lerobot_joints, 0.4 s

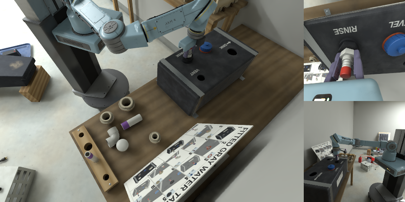R joints 37 90 105 75 134 -132 -68, 679 -50 211, 0 0 -100, 43 90 0, 29. Torso joints 528. Camera 732 -648 729, -20 47 -86, 93 37 -1
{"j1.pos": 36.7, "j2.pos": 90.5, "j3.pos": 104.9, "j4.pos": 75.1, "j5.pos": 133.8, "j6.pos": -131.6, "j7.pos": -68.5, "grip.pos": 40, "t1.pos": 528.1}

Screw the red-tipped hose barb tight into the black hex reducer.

{"j1.pos": 37.5, "j2.pos": 83.7, "j3.pos": 94.7, "j4.pos": 72.3, "j5.pos": 134.9, "j6.pos": -118.6, "j7.pos": -31.1, "grip.pos": 33, "t1.pos": 525.2}
